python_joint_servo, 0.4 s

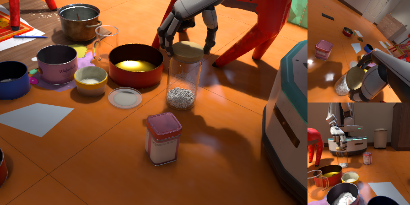R joints 50 44 116 -70 -33 41, 483 -322 199, 0 0 -100, 100 1 0, 90, tips 22 10 177, 34 121 178, 9 123 178, -15 61 79, -31 60 72. Torso joints 18. Camera 734 583 713, -14 -78 -61, -99 13 7
arm.servo_j([0.870, 0.771, 2.029, -1.218, -0.568, 0.716])
arm.gripper.move(0.090)
arm.move_thumb(0.022, 0.010, 0.177)
arm.move_index(0.034, 0.121, 0.178)
arm.move_middle(0.009, 0.123, 0.178)
arm.move_ring(-0.015, 0.061, 0.079)
arm.move_little(-0.031, 0.060, 0.072)
torso.move(0.018)

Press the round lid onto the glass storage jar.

arm.servo_j([0.869, 0.820, 2.011, -1.152, -0.578, 0.650])
arm.gripper.move(0.075)
arm.move_thumb(0.023, 0.041, 0.173)
arm.move_index(0.033, 0.105, 0.177)
arm.move_middle(0.009, 0.108, 0.175)
arm.move_little(-0.031, 0.059, 0.072)
